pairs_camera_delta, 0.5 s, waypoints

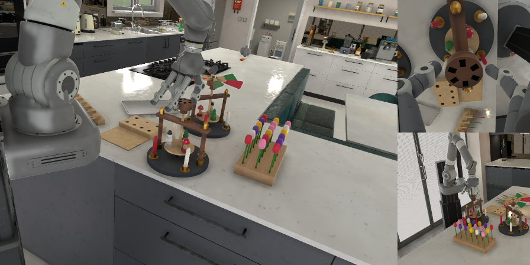R -47 -107 985, -16 90 40, -60 24 -76, 74, tips 0 -50 176, 30 121 160, 0 48 178, -30 124 158. Base. Camera 569, 14 -89 -43

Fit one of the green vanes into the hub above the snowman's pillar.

position x=-4 y=-34 z=-11 rotation rx=+1.0 ry=-6.2 rz=-3.0 grip=+43 thumb thumb_x=+0 thumb_y=-25 thumb_z=+0 index index_x=+0 index_y=+4 index_z=-4 middle middle_x=+0 middle_y=+24 middle_z=+0 ring ring_x=+0 ring_y=+0 ring_z=+0 | base forward=+0 left=+0 turn_left=+0.0
